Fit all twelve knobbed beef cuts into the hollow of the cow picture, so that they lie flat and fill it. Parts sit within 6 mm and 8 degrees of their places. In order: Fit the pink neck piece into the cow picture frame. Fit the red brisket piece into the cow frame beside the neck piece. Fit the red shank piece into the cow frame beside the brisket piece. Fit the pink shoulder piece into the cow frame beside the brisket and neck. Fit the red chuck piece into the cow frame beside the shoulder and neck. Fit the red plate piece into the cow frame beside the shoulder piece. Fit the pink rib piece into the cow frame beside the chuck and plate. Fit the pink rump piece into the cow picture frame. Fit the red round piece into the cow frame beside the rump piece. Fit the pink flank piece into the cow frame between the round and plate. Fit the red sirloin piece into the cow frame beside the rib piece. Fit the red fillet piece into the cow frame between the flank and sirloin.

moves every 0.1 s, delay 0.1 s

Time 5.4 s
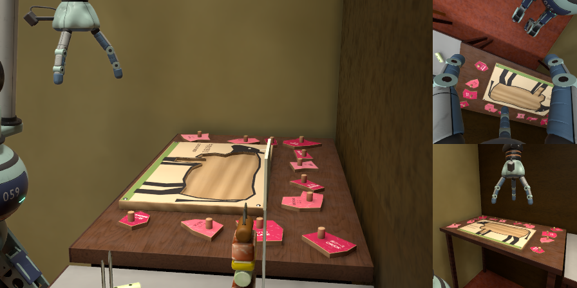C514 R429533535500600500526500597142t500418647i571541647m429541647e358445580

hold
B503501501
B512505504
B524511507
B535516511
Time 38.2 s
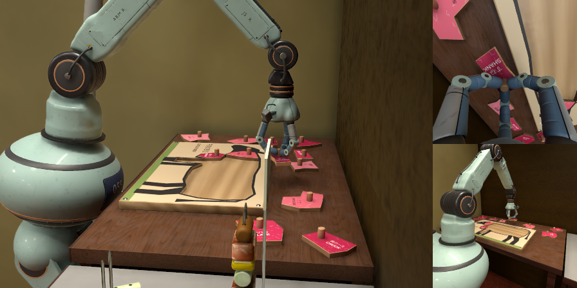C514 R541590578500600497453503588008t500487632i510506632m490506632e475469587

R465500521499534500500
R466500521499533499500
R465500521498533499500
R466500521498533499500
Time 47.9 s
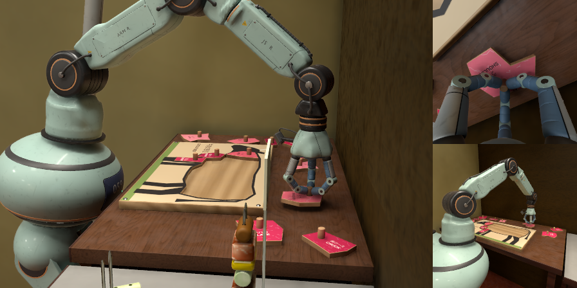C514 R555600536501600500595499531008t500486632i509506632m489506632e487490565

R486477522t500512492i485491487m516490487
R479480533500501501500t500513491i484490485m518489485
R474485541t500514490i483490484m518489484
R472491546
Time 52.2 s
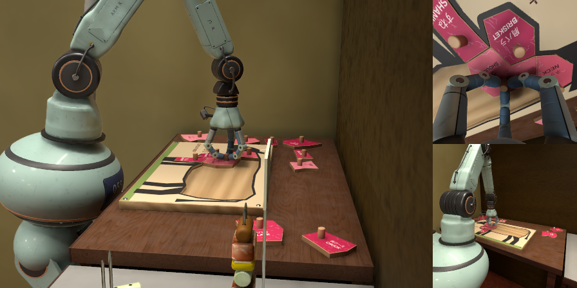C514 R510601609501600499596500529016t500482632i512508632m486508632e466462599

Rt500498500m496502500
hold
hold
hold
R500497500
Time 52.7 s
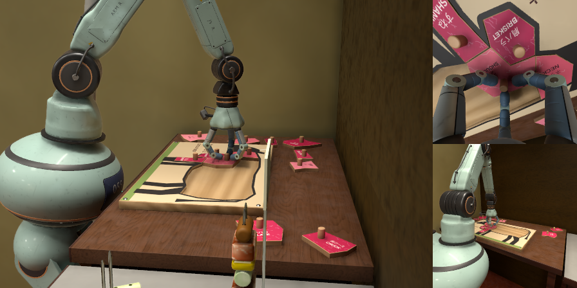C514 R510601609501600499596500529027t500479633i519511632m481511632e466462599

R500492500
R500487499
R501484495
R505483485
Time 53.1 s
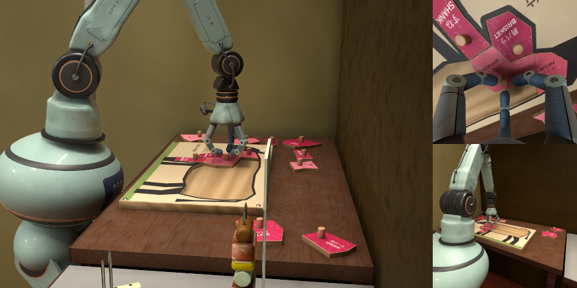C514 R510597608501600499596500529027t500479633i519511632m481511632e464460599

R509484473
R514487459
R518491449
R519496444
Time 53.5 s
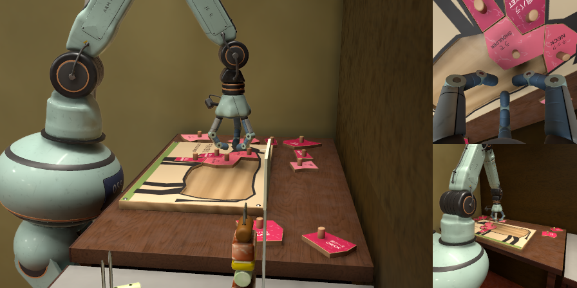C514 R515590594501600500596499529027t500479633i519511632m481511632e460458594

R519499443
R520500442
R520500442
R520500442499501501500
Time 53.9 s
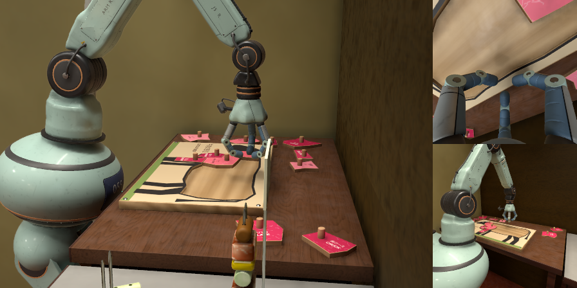C514 R523590569501600500596499529027t500479633i519511632m481511632e464461584

R520500442
R520501442
R519500442
R519500443
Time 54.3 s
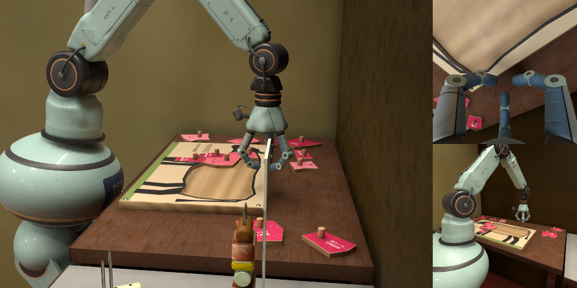C514 R532590543499600500596501529027t500479633i519511632m481511632e471469573

R520500442
R520500442
R520501441
R520503442500500500500
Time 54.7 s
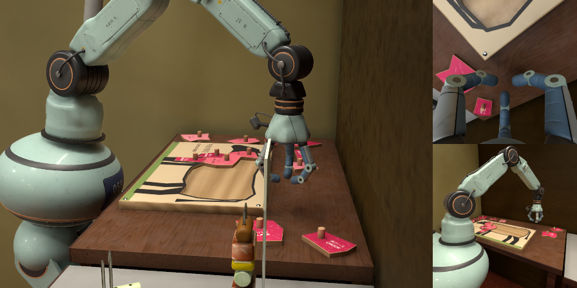C514 R541590518499600500596501529027t500479633i519511632m481511632e477480560

R520506443
R520510445
R518512450
R514514463
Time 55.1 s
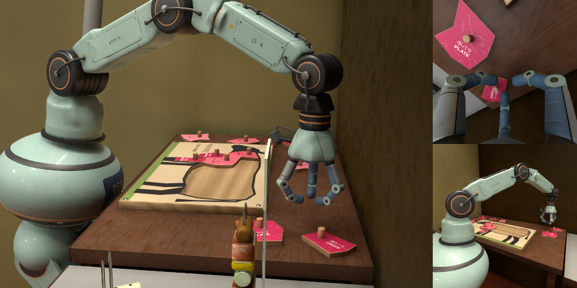C514 R549593493499600501596501529027t500479633i519511632m481511632e483500545

R510514476
R505510488
R502507496
hold
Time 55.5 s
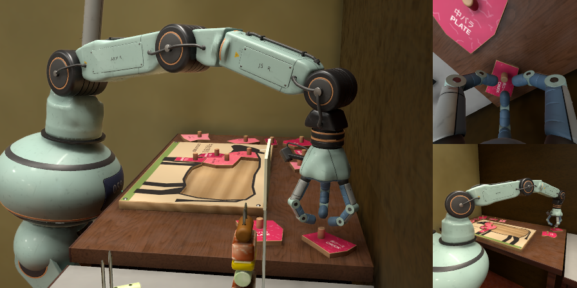C514 R552598484499600500596501529027t500479633i519511632m481511632e485520538

R501502500
hold
R500500500
hold
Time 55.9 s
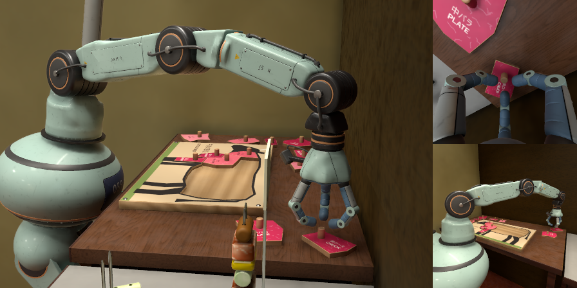C514 R552599484499600500596501529027t500479633i519511632m481511632e485521538

hold
hold
R500503500
R500507500
R499510501
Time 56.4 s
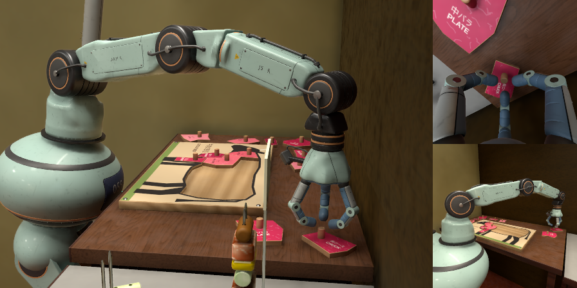C514 R552600484499600500596501529027t500479633i519511632m481511632e485520538

R500510500
R500508500
R500506500
R500503500
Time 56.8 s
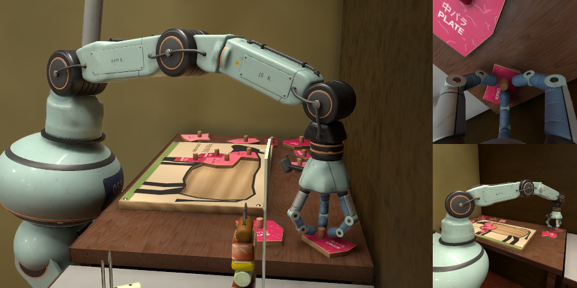C514 R552604484499600500596501529027t500479633i519511632m481511632e486522538

hold
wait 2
Rt500505500i496497500m504498500
hold
Rt500505500m504498500
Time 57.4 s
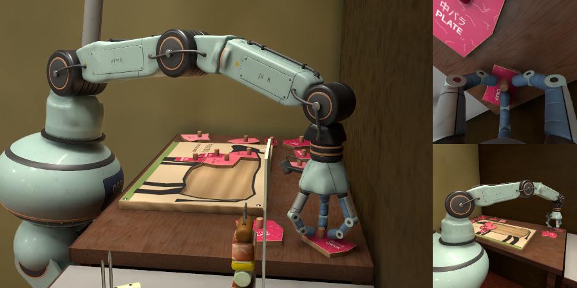C514 R552604484499600500596501529026t500480633i518511632m482510633e486522538

Rt500504500i496498500m504497500
Rt500504500i496498500m504497500
Rt500504500i496498500m504497500
Rt500499500i496498500m505498500
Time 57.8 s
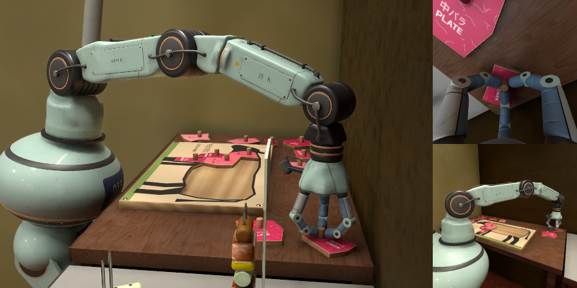C514 R552604484499600500596501529014t500486633i513508632m487507633e486522538

Ri496498501m500500499
Rt500506496i494496495m507496494
Rt500512492i487493488m514492488
Rt500513492i486492487m516492488
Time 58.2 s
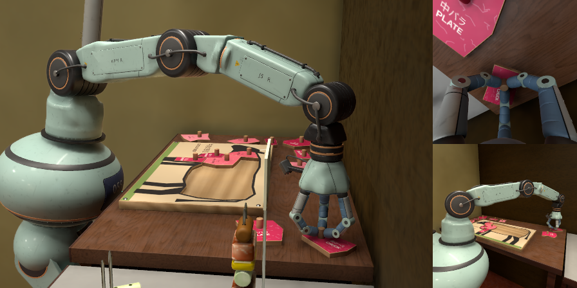C514 R552604484499600500596501529010t500486633i510506633m488506633e486522538

Rt500510494i488493490m514492490
R500497500
R500493500
R500487502
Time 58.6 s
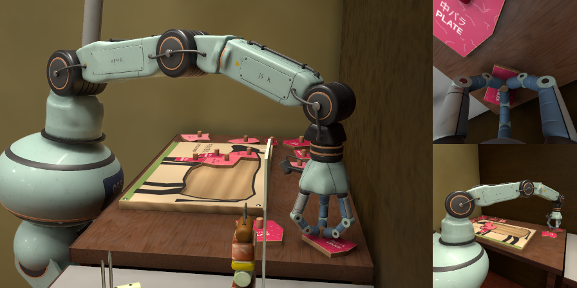C514 R552604484499600500596501529008t500488632i510506632m489506632e486522538

R499482505500501500500
R497478514500503499500t500510493i487493489m515492488
R494477527500505499500t500512492i485492488m516491487
R491480540500506499500t500513491i483491486m518490485
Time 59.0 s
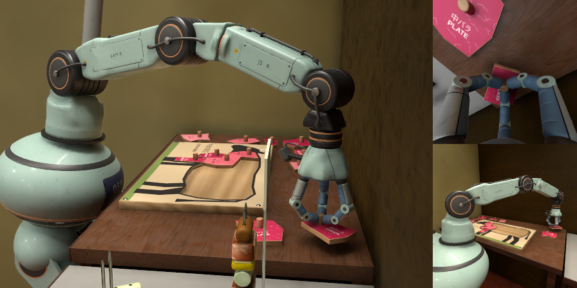C514 R551597487500600500596500527008t500488632i510506632m489506632e485513540

R488485551500508499500t500514490i482491485m519489484
R487491556500509500500i482490484
R487496558500510500500
R487500557501510499500
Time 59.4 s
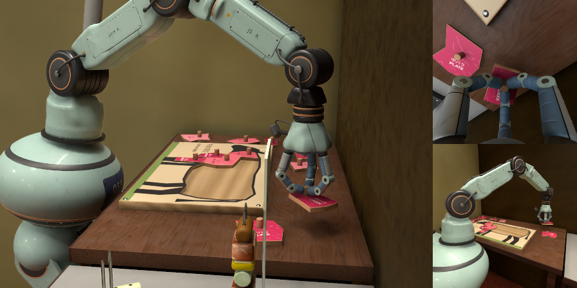C514 R547590508502600499599498515008t500488632i510506632m489507632e481489553

R487500557501509499500
R487500557501509499500
R487500557501510499500
R487500557501510500500
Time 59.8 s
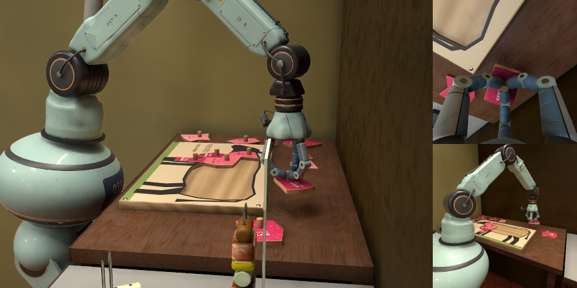C514 R542590532504600499600496501008t500488632i510506632m489507632e476476566

R487500557501509500500
R488500556501509499500
R488500556501510499500
R488500556501510499500
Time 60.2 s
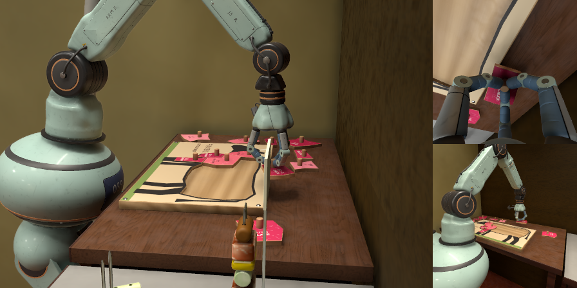C514 R536590558505600499599495486008t500488632i510506632m489507632e471467578

R488500557501509499500i482491485m519489483
R487501557501509499500
R487503556501510499500
R488506554501510499500
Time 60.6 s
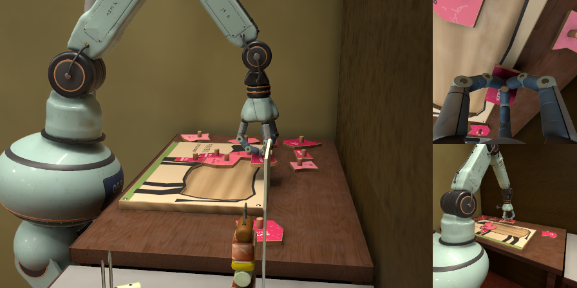C514 R530590583506600498596493472008t500488632i510506632m489507632e467463588

R490508551501509499500
R491509542501507499500
R493510530501505499500
R496509518
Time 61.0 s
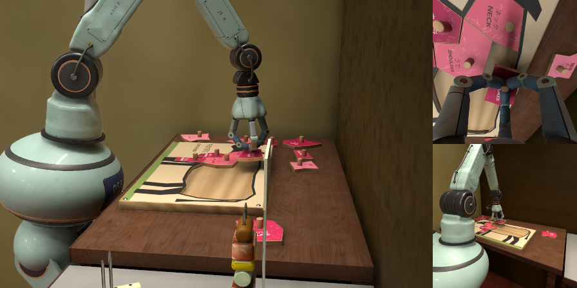C514 R525593605508600498591492459008t500488632i510506632m489507632e466462597

R499507508501501500500
R500504501
hold
hold
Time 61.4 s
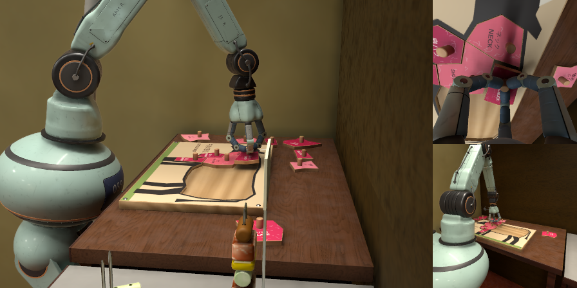C514 R525597610508600498590492457008t500488632i510506632m489507632e468463600

hold
hold
hold
R500500500499502500500
R500501501498503500500
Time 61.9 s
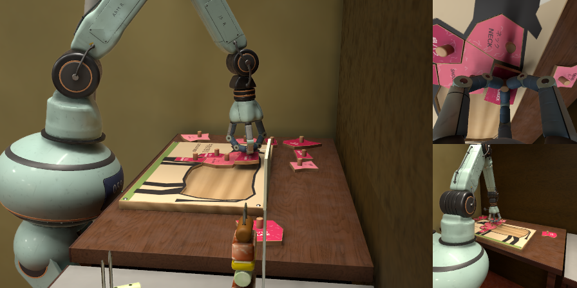C514 R525597609508600498590492457008t500488632i510506632m489507632e468463599

R500504501498502500500i482492485
R499505500
R498504501
R497502501
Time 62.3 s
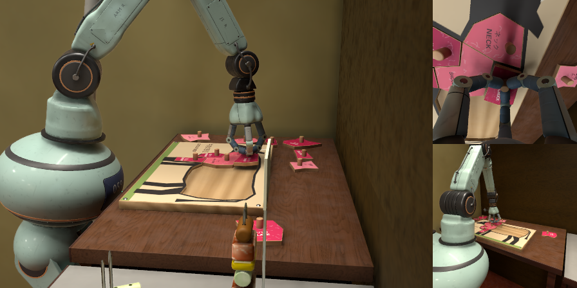C514 R524598610508600496589491454008t500488632i510506632m489507632e469464600

R498503501500500503500
R501504500501500506500
R503505501502500506500
R503504502502500504500
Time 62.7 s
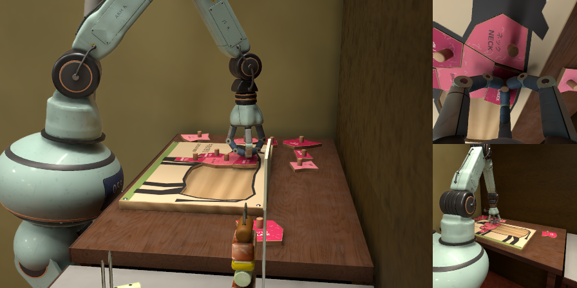C514 R524600610503600497589496454008t500489632i510506632m489507632e471466600

R502503502
R500501501500500501500i482492485m520489482
R500500500
hold
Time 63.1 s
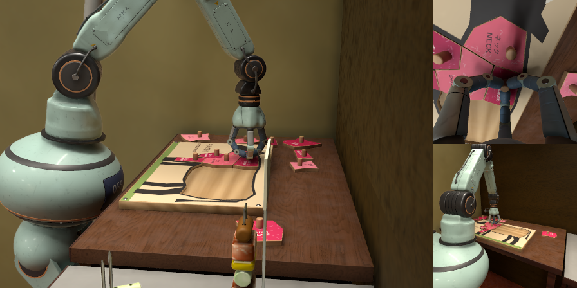C514 R524601611500600498589500454008t500489632i510506632m489507632e473468601

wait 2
Rt500507495i490496493m511494492
Rt500499500i499500500m501500500
Rt500498500i502501500m498501500
Rt500496500i504502500m496502500
Rt500492500i508504500m493504500
Rt500491500m493504500
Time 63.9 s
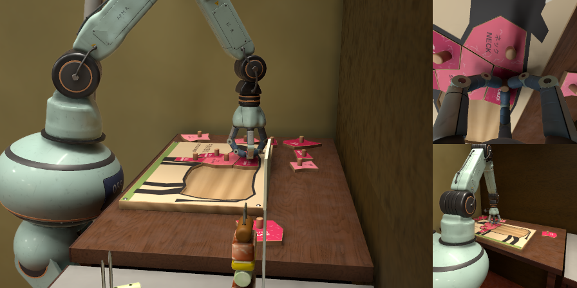C514 R524601611500600498589500454014t500485632i513508632m486509632e473468600

Rt500495500m496502500
Ri502501500
R500498500m500499500
R500495500
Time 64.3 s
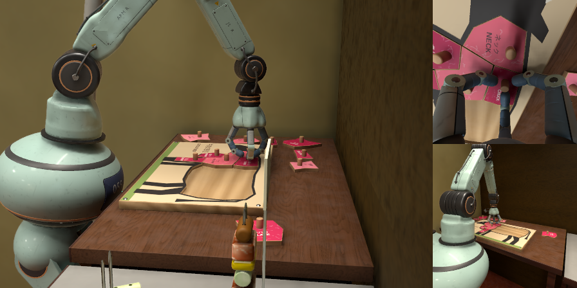C514 R524601611500600498589500454027t500479632i519511633m481511632e473468601

R500491499
R500487495
R499484486
R499483473
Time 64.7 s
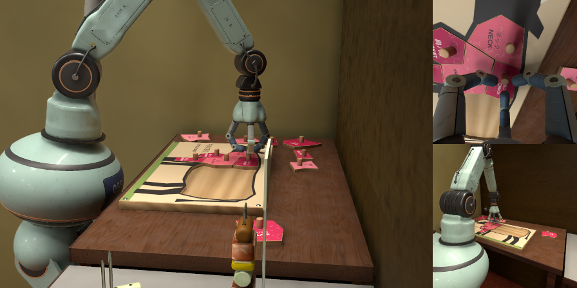C514 R524596609500600498589500455027t500479632i519511632m481511632e471466600

R500485460
R499490450
R499494445
R500497443
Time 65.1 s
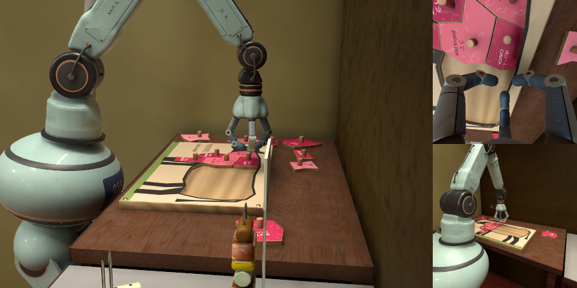C514 R524591590500600499589500454027t500479632i519511632m481511632e466462592

R500500443
R500500442
R500500442
R499500442500500500500
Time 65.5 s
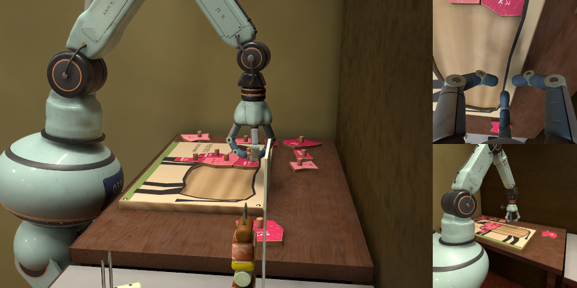C514 R524590565500600499589500454027t500479632i519511632m481511632e466463582

R499500442
R500500443
R500500443
R500500443
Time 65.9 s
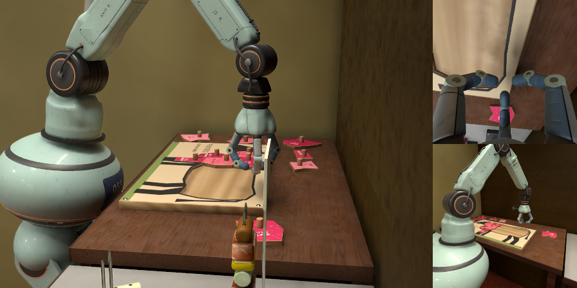C514 R524590539500600500589500455027t500479632i519511632m481511632e468466571

R500501443
R500504442
R500508444
R500511448
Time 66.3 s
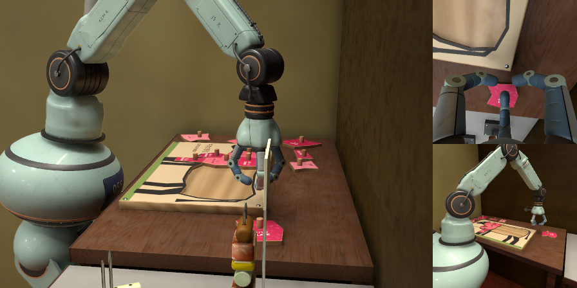C514 R524591514500600500589500455027t500479632i519511632m481511632e470473559

R500513457500500500500
R500513470
R500511482
R500508493
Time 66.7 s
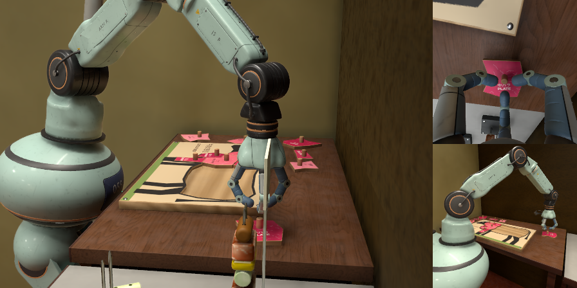C514 R524597497499600501589501455027t500479632i519511632m481511632e472483547

R500505499
R500503500
hold
hold
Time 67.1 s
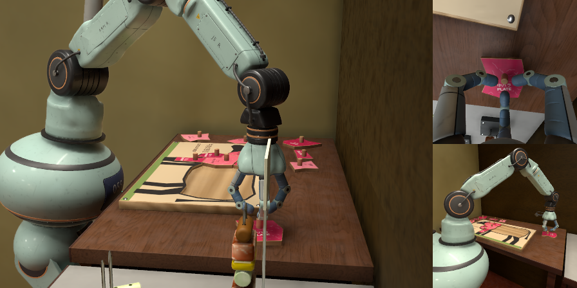C514 R524599496500600500589500455027t500479632i519511632m481511632e473485546

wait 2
R500503500
R501506500
R501509500
R500510499
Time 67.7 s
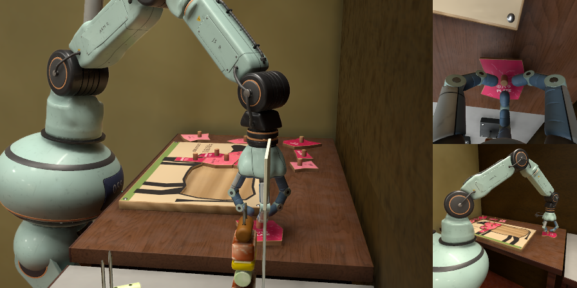C514 R524601496500600500589500455027t500479632i519511632m481511632e473486546

R500508500
R500506500
hold
hold
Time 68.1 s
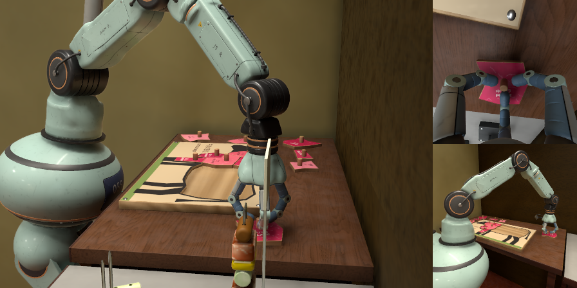C514 R524604496500600500589500454027t500479632i519511632m481511632e474488545

hold
Rt500505500i496497500m504498500
hold
Ri496497500m504498500
Rt500503500i496498500m504498500
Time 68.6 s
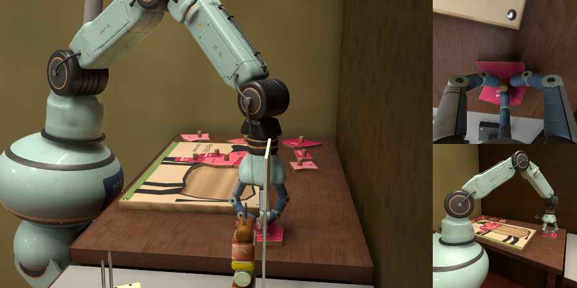C514 R524604496500600500589500454019t500483632i516509633m484509632e474488545

Rt500503500i496498500m504498500
Rt500503500i496498500m504498500
Rt500504500i496498500m504497500
Rt500499500i496498500m499500500
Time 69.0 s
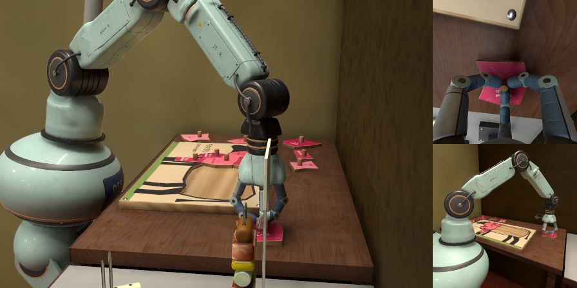C514 R524604496500600500589500454011t500486633i511506633m488507633e474488545

Rt500500499i499500499m501499499
Rt500506496i492496494m509495494
Rt500511493i487493489m515491489
Ri487492489m515491488
R500497500m514492489
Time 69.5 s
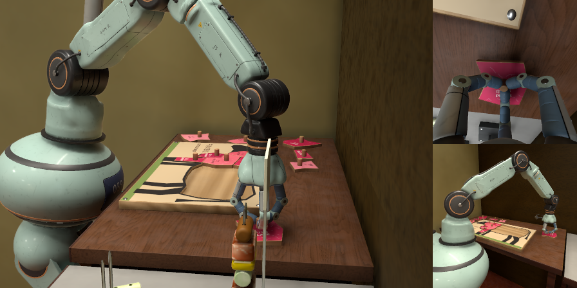C514 R524604496500600500589500455008t500487632i509505632m489507632e474488545

R500493500
R499488502500501500500
R498482505500503500500
R497478515500508500500t500510493i487492489m514491488
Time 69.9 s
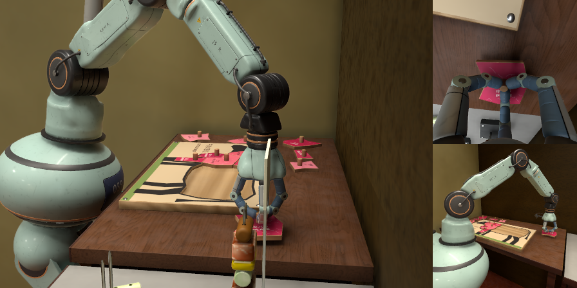C514 R524600496500600500589500453008t500487632i509505632m489507632e473486545

R494477528500516500500t500512492i485491487m516490486
R490480541500523500500t500513491i483490485m518489484
R487486551500528500500t500514490i483490484m518488483
R486491557500532500500
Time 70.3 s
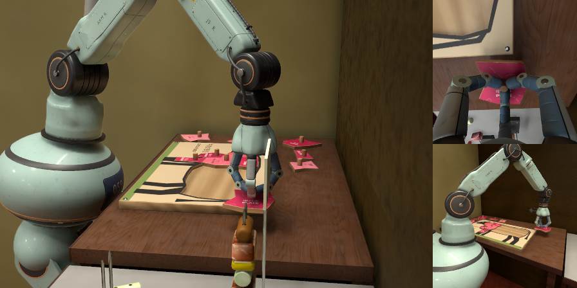C514 R521591510500600500573500431008t500487632i509505632m489507632e469476554

R486496559501533500500
R486499559501533500500
R486500559501533501500
R486500559501533501500
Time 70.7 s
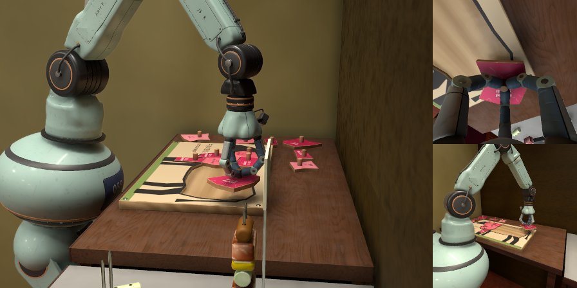C514 R514590536500600499531499405008t500487632i509505632m489507632e464465568

R486500559500533500500
R485501559500534500500
R485503559501534500500
R487506557501533500500
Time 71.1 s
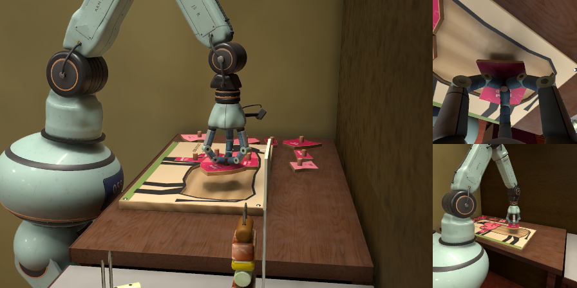C514 R508590562500600499481499402008t500487632i509505632m489507632e458458580

R488509553501530500500
R490510543501525500500
R493510531501519500500
R496509518501511500500
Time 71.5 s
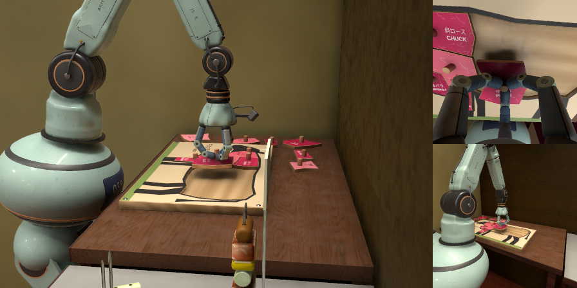C514 R503594583500600499443499418008t500487632i509505632m489507632e457456588

R498507508
R500504502501501500500
hold
hold
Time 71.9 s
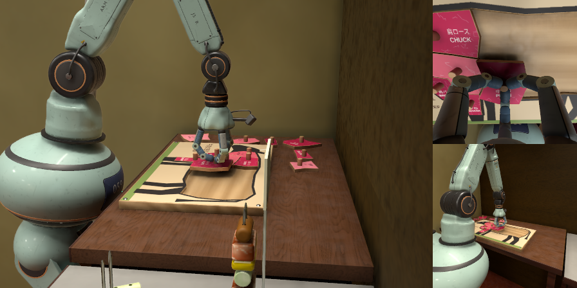C514 R502597587500600500438500422008t500487632i509505632m489507632e459458589

hold
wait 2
R501501499500500501500
R501503499501500502500
R500505499
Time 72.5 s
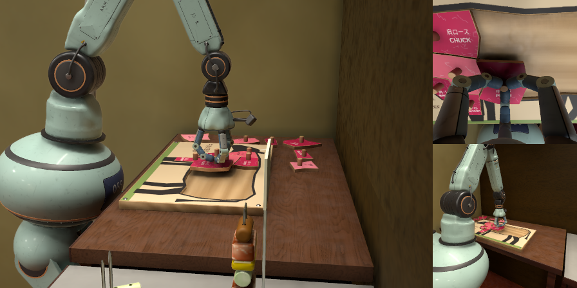C514 R502597587499600500438500422008t500487632i509505632m489507632e460458589

R500506499500500501500
R499506500
R499505502500501500500
R498504502500502500500
